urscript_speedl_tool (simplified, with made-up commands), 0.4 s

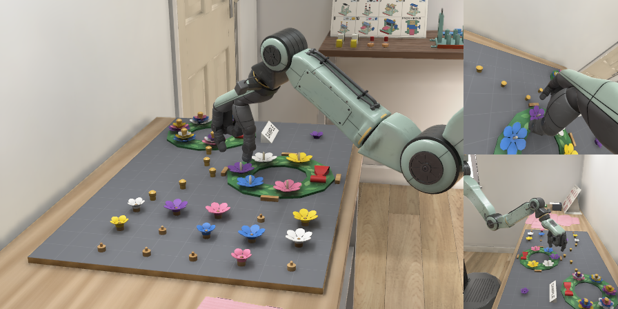R -9 471 1288, -2 100 2, -65 -3 76, 37, tips 19 17 149, 20 95 150, 8 52 89, -14 48 79. Camera 550, -1 35 94, 100 3 0

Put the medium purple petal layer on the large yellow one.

speedl(in_tool([0.216, -0.063, -0.010, -0.01, -0.01, 0.27]), a=5)
rq_move(175)
set_thumb([0.000, 0.000, 0.000])
set_index([0.000, -0.004, 0.000])
set_middle([0.000, 0.000, 0.000])
set_ring([0.000, 0.000, 0.000])
